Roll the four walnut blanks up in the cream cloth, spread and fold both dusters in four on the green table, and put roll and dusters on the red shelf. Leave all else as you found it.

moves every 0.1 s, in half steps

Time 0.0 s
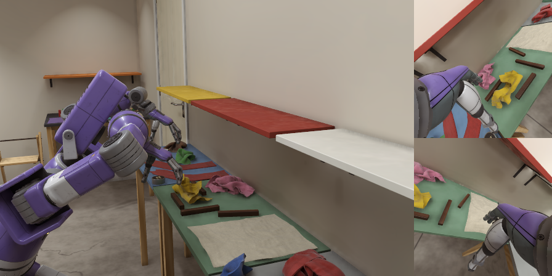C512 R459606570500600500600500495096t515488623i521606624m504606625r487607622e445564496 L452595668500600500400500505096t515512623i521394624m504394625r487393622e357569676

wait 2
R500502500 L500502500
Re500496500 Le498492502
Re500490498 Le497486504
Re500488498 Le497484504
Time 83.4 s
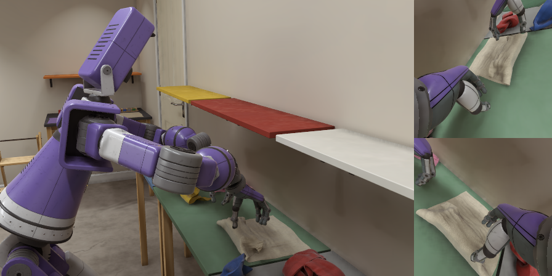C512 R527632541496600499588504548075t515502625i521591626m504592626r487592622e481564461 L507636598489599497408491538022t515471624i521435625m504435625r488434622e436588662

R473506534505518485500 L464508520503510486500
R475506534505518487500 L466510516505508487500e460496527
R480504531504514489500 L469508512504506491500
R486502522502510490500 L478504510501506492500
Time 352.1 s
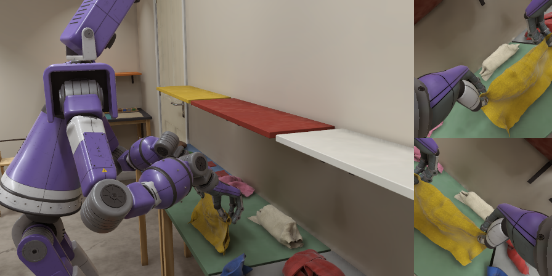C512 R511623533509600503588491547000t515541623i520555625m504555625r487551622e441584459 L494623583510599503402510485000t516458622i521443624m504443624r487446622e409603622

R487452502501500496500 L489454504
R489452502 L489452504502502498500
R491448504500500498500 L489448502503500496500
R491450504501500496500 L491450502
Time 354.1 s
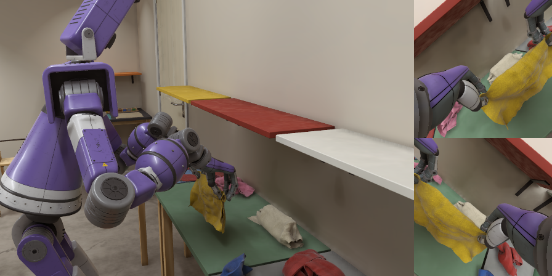C512 R508607534512599505587487547000t515541623i520555625m504555625r488551622e444580456 L491607584513599504402513485000t516458622i521443624m504443624r487446622e413602622

hold
hold
R498500500
R494504499 L496504499e499498508
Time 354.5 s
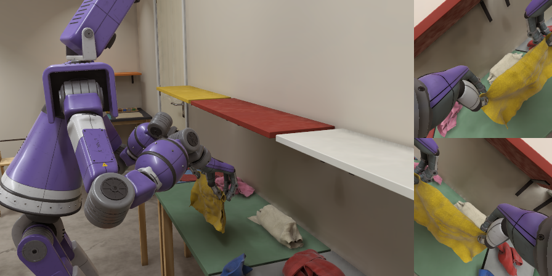C512 R508607534512599505587487547000t515541623i520555625m504555625r488551622e444580456 L491607584512599504402513485000t516458622i521443624m504443624r487446622e413602622

R490510498 L490508498
R484518497 L482514497
R479524494498500502500 L478518496500500502500
R477526494 L477520494
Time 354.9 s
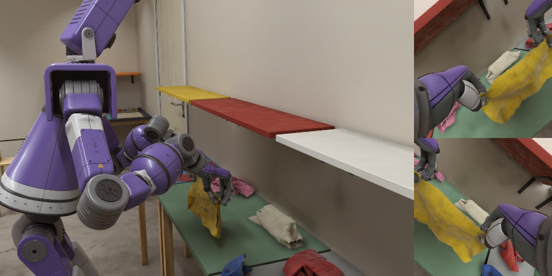C512 R505611533512599504587488547000t515541623i520555625m504555625r488551622e440580455 L487610583512599504402513485000t516458622i521443624m504443624r487446622e410602623

R479526494499500504500 L477520494499500504500
R480526496 L480520496
R484528497499500504500 L484522499499500504500
R490530498 L490526500
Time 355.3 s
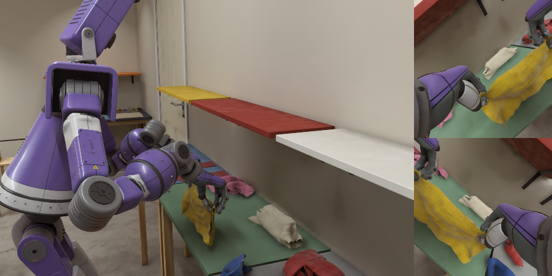C512 R500617532509600504587490547000t515541623i520555625m504555625r488551622e436580454 L483615582509600503402510485000t516458622i521443624m504443624r487446622e406604624

R496532499497500504500 L498528502497500504500
R504532503497500504500 L506530503
R511530504499500504500 L511530504499500504500
R515530507 L515530505499500504500
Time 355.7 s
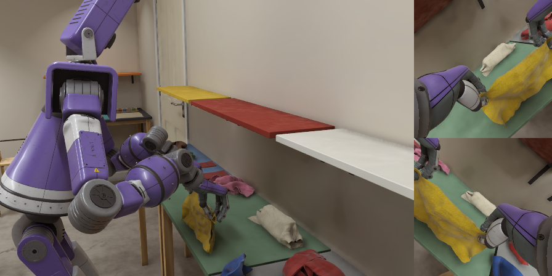C512 R501624533507600503588493548000t515541623i520555625m504555625r488551622e436583456 L484621583507600502401507485000t516458622i521443624m504443624r487446622e404604624

R519530508499500504500 L521528506
R523528508 L523528508500500502500
R527526509500502502500 L527526509499498504500
R527526509500502502500 L529526510497498504500
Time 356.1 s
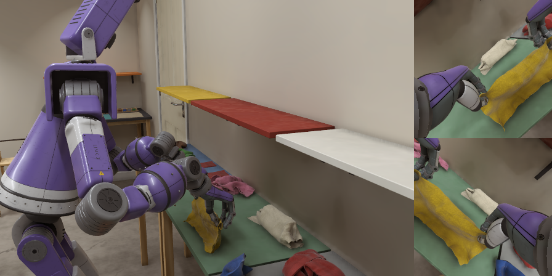C512 R506630535504600502588495547000t515541623i520555625m504555625r488551622e438586460 L489627584504600502401505484000t516458622i521443624m504443624r487446622e405604624

R527524509499502504500 L529526510
R527522509 L527524509500498502500
R527522509498502502500 L527524509500498502500
R527522509498502502500 L527526509500498502500e518494503
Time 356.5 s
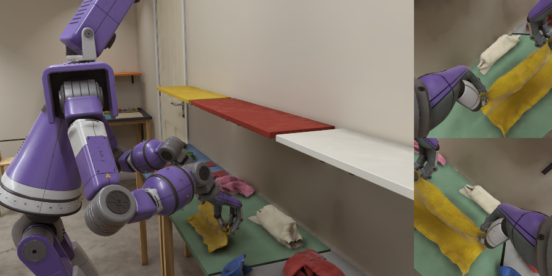C512 R511634536503600501589497546000t515541623i520555625m504555625r488551622e441589465 L494632586503600501401503483000t516458622i521443624m504443624r487446622e408603623

R525522509500502502500 L527526509500498502500
R525520509500502502500 L525524509500498502500
R525520507500502502500 L523524506498500502500
R523520506500500502500 L521522506498500502500
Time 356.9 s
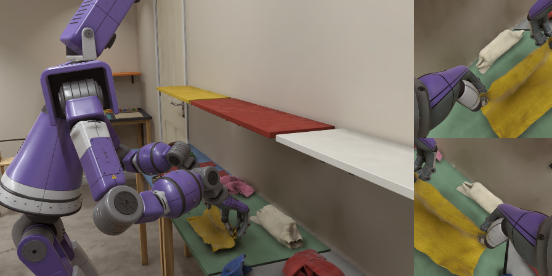C512 R516639538501600501589499545000t515541623i520555625m504555625r488551622e445591470 L499637588501600500402501482000t516458622i521443624m504443624r487446622e411602623

R519520508500500502500 L521522508500498502500
R517518507 L519522508
R515516505 L515522505
R514516503 L513520505
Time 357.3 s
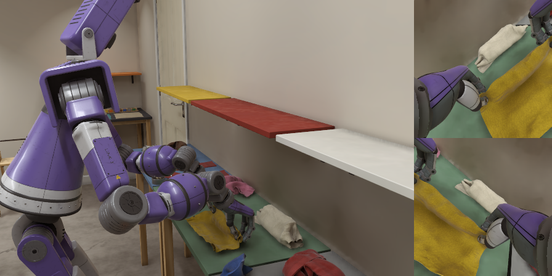C512 R521643539500600500589500545000t515541623i520555625m504555625r488551622e447592473 L504642589500600500402500481000t516458622i521443624m504443624r487446622e414602622

R514518503 L513518505500498500500
R513516505 L511518504
R511516504 L512518502
R507512503 L509516504
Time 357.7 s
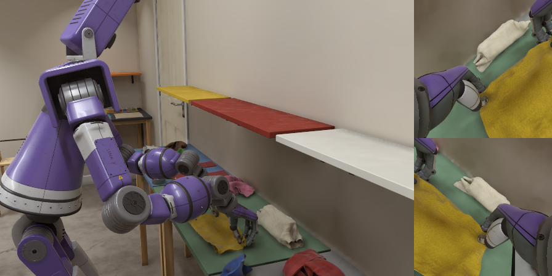C512 R523646540500600500589500545000t515541623i520555625m504555625r488551622e448593476 L506646590500600500402500481000t516458622i521443624m504443624r487446622e415601621

R506508503 L506510503500498500500
R504504501 L502504500
hold
L500502500
hold
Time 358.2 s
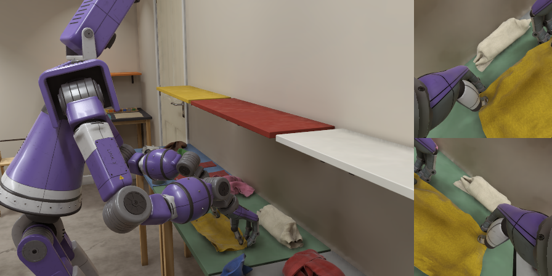C512 R524647540500600500589500545000t515541623i520555625m504555625r488551622e449593477 L507647591500600500402500480000t516458622i521443624m504443624r487446622e416601620

Rr500501500 Lr500499500
Rt500497500i501503500m500506500r499509501 Lt499506502i500495501m500494501r500493501
Rt500480502i501518501m500517501r499524501 Lt499520503i500484501m500486501r500482501
Rt500469502i500527501m500527501r500527500 Lt499528503i500477501m500481501r500479500
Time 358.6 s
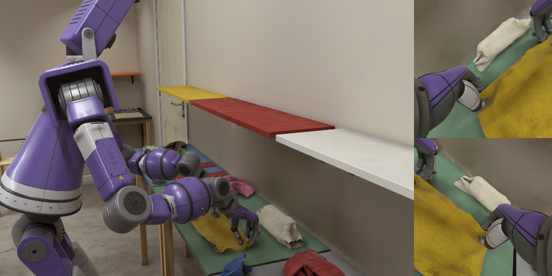C512 R524647540500600500589500545010t515536623i521560625m504562625r487561623e449593477 L507647591500600500402500480012t516464623i521437625m504437625r487438623e415601620

Rt500472501i500521500r501525499 Lt499524501i500481500
Ri500514499m500514499 Lt500516500m500488500r500490499
Lt500510499r500493499
Lt500503500
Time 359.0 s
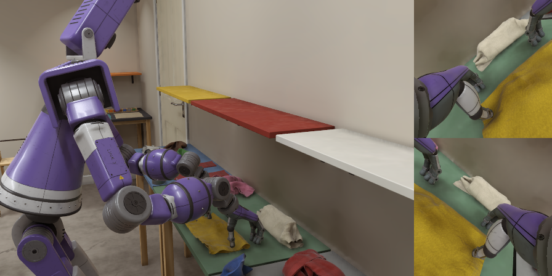C512 R524647540500600500589500545060t515509625i521584625m503584625r488585622e449593477 L507647591500600500402500480055t515489624i521419625m504419625r487420622e415601620

Lt500499500
hold
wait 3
L500498500
hold
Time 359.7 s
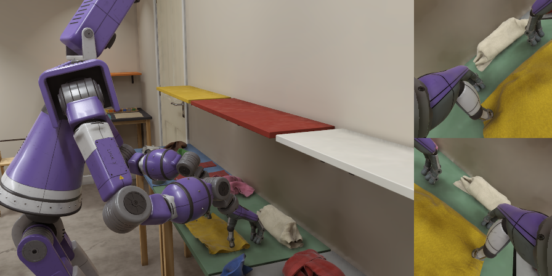C512 R524647540500600500589500545062t515508624i521585625m503585625r488585622e449593477 L507647591500600500402500480055t515489624i521419625m504418625r487418621e415601620

R500498500
L500498500
R500492500 L500492500
R500486500 L500486500
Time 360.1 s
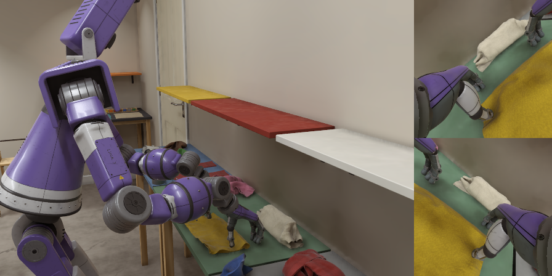C512 R524647540500600500589500545062t515508624i521585625m503585625r488585622e449593477 L507646591500600500402500480055t515488624i521419625m504418625r487418621e416601620

R500478500 L500480502
R500474500 L500474502
R500470500500498502500 L497468506
R498470502500494502500 L497466507500502498500
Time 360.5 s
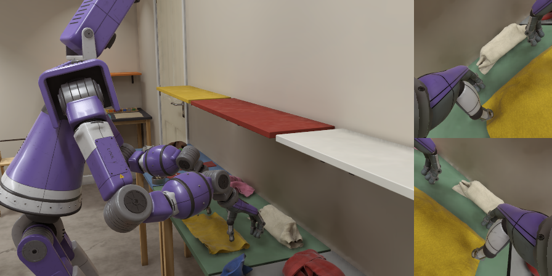C512 R524641540500600500589500545062t515508624i521585625m503585625r488585622e450592475 L507641591500600500402500480055t515488624i521419625m504418625r487418621e416601621

R495470505500486500500 L492466511500504498500
R493476507500480500500 L487468514500504498500
R490480508500472500500 L484468517501506496500
R488484512500468500500 L481470523503506494500
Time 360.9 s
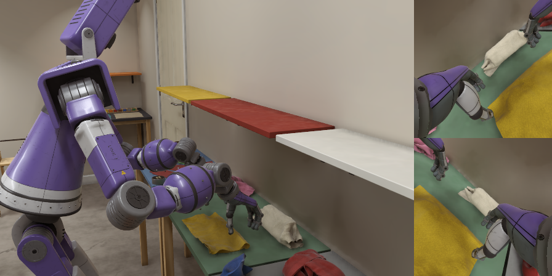C512 R522636542499600500582500557062t515508624i521585625m503585625r488585622e452589472 L504634594502600500401502483055t515488624i521419625m504418625r487418621e414601626

R487484514500466500500 L479470525503506493500e481494537
R485484513500462500500 L479470525503508493500e478494539
R488484512500462500500 L479470525503508494500
R485488513502462500500 L479470525503508494500
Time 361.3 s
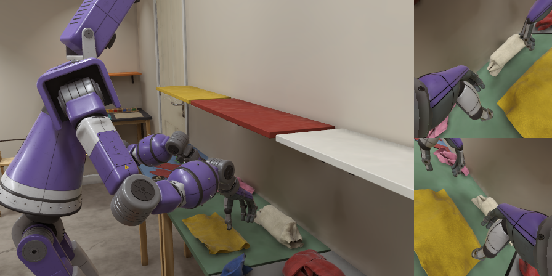C512 R519633544500600500567500575062t515508624i521585625m503585625r488585622e456584470 L501628598507600502401507488055t515488624i521419625m504418625r487418621e409600633

R487488514502464500500 L479470527503506494500
R485492515500464500500 L476472528503506494500
R484494517500464500500 L475472534501506492500
R484498519500464500500 L475474536501506492500
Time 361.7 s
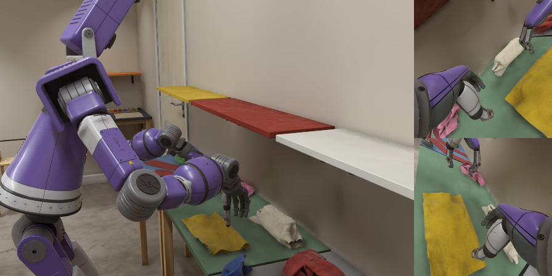C512 R516631547500600500544500590062t515508624i521585625m503585625r488585622e459582470 L496622604512599504401512493055t515488624i521419625m504418625r487418621e403598640

R484502521500462502500 L472476540503506494500
R484504521500462500500 L471476543503506494500
R483508523500464500500 L471478545503504494500
R481510525500464500500 L469478547503504494500
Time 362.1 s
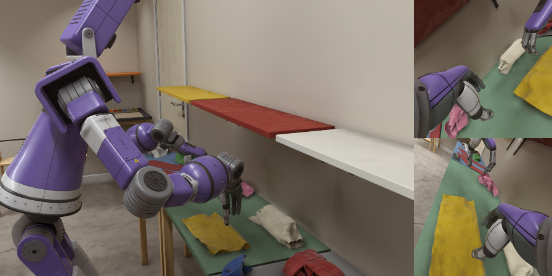C512 R512632552500600500515500599062t515508624i521585625m503585625r488585622e463581473 L489616614518598506402518498055t515488624i521418625m504418625r487418621e395594649

R481510525500462500500 L469478547503504494500
R481510523500464500500 L469478547503504494500e454460548
R483510523500464500500 L468478549503504494500
R483510523500464500500 L471478547503504496500
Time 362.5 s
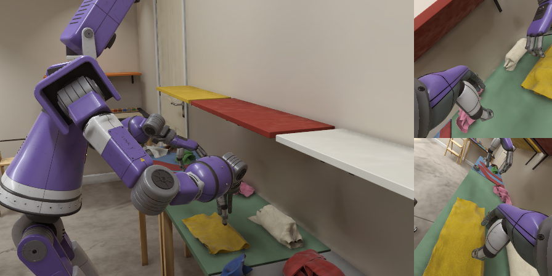C512 R509634557500600500488500599062t515508624i521585625m503585625r488585622e466582479 L483611624522597507403522501055t515488624i521418625m504418625r487418621e385586658

R486510520500470500500 L474484540501504496500
R489506514500480500500 L483488527501504496500
R495502507500490502500 L491494515
R498500502 L497498504
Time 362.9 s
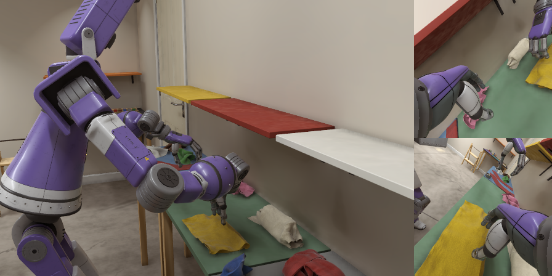C512 R506635561499600500472500596062t515508624i521585625m503585625r488585622e468583484 L479608630525597508403525504055t515488624i521418625m504418625r487418621e378579664

R500500500500500500500 L500500500
hold
R500502500
R498506500500498500500
R494510499
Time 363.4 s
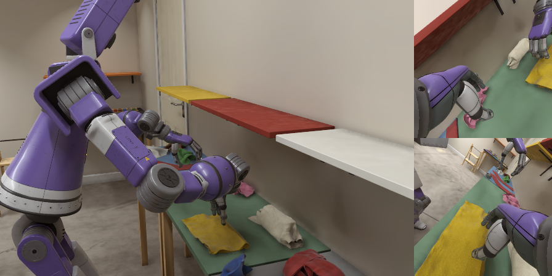C512 R506636561499600500471500596062t515508624i521585625m503585625r488585622e468583484 L479608630525597508403524504055t515488624i521418625m504418625r487418621e378579664

R490516498502496500500
R488522498502494500500
R488524500502494500500
R486524499502494500500
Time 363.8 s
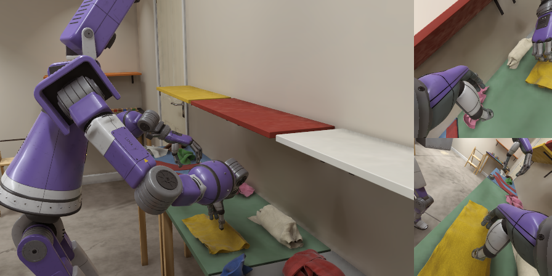C512 R504640560499600501468498595062t515508624i521585625m503585625r488585622e467584484 L479608630525597508403524504055t515488624i521418625m504418625r487418621e378579664

R486522499502494500500
R488522500502494500500
R490524500
R494524499500498500500
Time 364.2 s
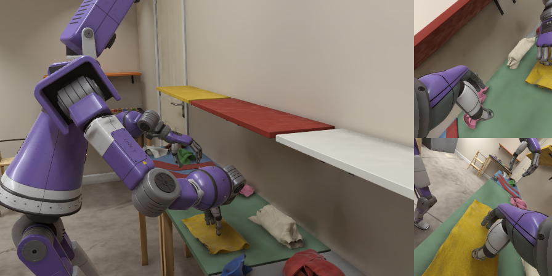C512 R501645560499600503464497593062t515508624i521585625m503585625r488585622e465586484 L479608630525597508403524504055t515488624i521418625m504418625r487418621e378579664

R496520499500498500500
R498514500
hold
R500504500
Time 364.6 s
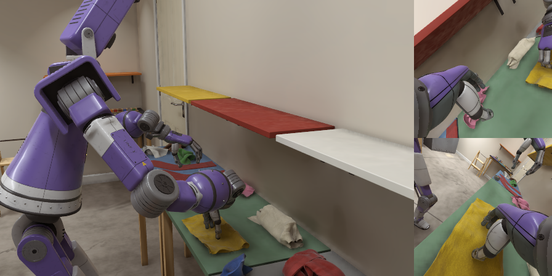C512 R501647560499600503463497593062t515508624i521585625m503585625r488586622e465587485 L479608630525597508403524504055t515488624i521418625m504418625r487418621e378579664

Rt500501500
hold
Rt500504500i500497500m501497500r500498500
Rt500510500i500491500m501492500r500492500
R500504498502500502500t500513500i500488500m500488500r500488500
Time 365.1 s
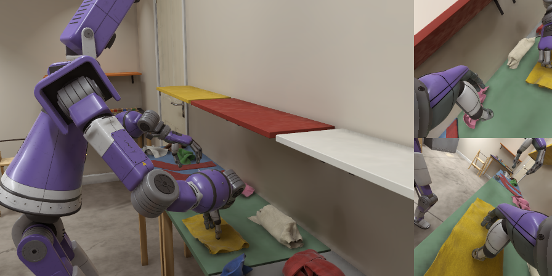C512 R501647560499600502463498593060t515508624i521583625m504584625r488585622e465587485 L479608630525597508403524504055t515488624i521418625m504418625r487418621e378579664

Rt500512500i500488500m500488500r500488500
R500504500t500511500i500495500m500491500r500494500
Rt500510500i500496500r500494500
R500504502504500501500t500501500m500500501r500494500
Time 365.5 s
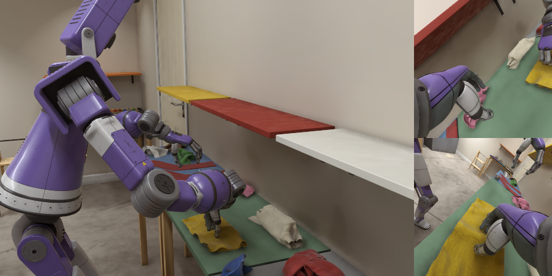C512 R501647560499600502463497593035t515520625i521571625m504569625r488572622e465587485 L479608630525597508403524504055t515488624i521418625m504418625r487418621e378579664

Rt501506499i500494500m500498500r500493500
Rt501511498i500491499m500495499r500494500
R498506498502500502500t501513497
R498504500504500503500t501511498i499493498m500495499r500496499
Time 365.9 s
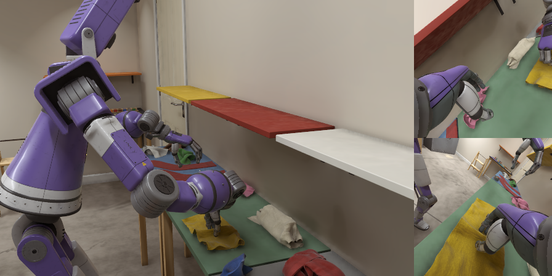C512 R501648560498600504463496593020t516529623i521562625m504566624r488564622e464587485 L479608630525597508403524504055t515488624i521418625m504418625r487418621e378579664

Rt500505499i500497499r500496499
R500502500t500499501i500499500m500498500r500496500
Rt499497501r500497500
R500502500502500500500t499496502i500501501r500498500
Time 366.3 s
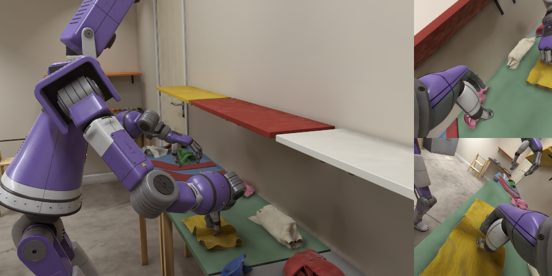C512 R501648560497600505463494593013t516533622i521560624m504563624r488560622e464587485 L479608630525597508403524504055t515488624i521418625m504418625r487418621e378579664

Rm500499501r500498500
Rt499496502r500498500
Rt499496501i500499501m500499501r500498500
Rt499497501m500498500r500498500
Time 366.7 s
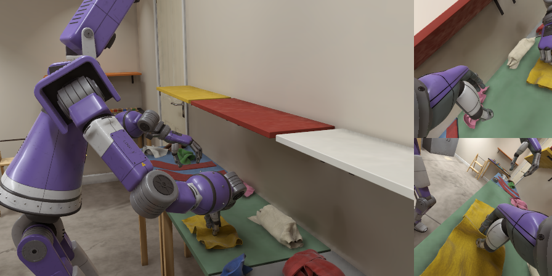C512 R501647561497600506464493593014t516532623i521561625m504562625r488557622e464587485 L479608631525597508403524504055t515488624i521418625m504418625r487418621e378579664

Rr500498500
Rt499494501i500503500m500502500r500503500
R500504502t499490501i500510500m500509500r500509500
R499504506502500500500t499487501i500514500m500513500r500518500
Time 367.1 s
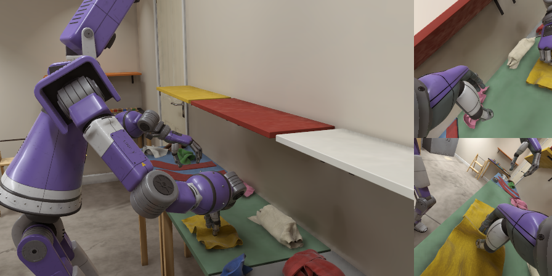C512 R500647561497600506464493593022t516529624i521566626m504566625r488562622e464587485 L479608631525597508403524504055t515488624i521418625m504418625r487418621e378579664

R497504507t499487501m500511500
R497504507504500503500t499488501r500510500
R497504507t499489501
R497506506
